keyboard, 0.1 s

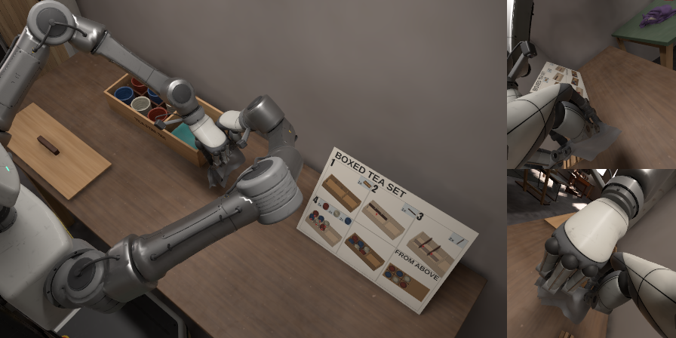R -90 1094 833, -1 100 2, -79 -2 61, 1, tips 18 45 132, 24 63 135, 7 62 134, -11 58 132. L -137 1096 770, 1 100 -1, -79 1 61, 0, tips 18 -45 134, 25 -60 135, 6 -59 135, -11 -55 131. Base. Camera 1300, -2 83 56, 100 2 0

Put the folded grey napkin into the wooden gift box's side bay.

R> f1 s7 x1 L> d1 f1 s6
